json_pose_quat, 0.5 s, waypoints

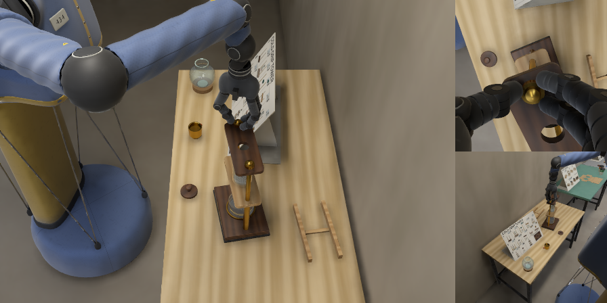R 718 -158 360, -1 1 -100, 100 -3 -1, 16, tips 0 -21 176, 15 15 178, -15 20 178. Base. Camera 924 -1182 1421, -15 64 -75, 97 23 1
{"arm": {"position": [0.718, -0.158, 0.360], "rotation": [0.005, -0.716, -0.698, 0.000], "gripper": 0.016, "thumb": [0.000, -0.021, 0.176], "index": [0.015, 0.015, 0.178], "middle": [-0.015, 0.020, 0.178]}, "base": [0.000, 0.000, 0.000]}

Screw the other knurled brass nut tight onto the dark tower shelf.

{"arm": {"position": [0.719, -0.160, 0.360], "rotation": [0.002, -0.710, -0.704, 0.001], "gripper": 0.025, "thumb": [0.000, -0.025, 0.176], "index": [0.015, 0.020, 0.178], "middle": [-0.015, 0.024, 0.178]}, "base": [0.000, -0.001, 0.000]}
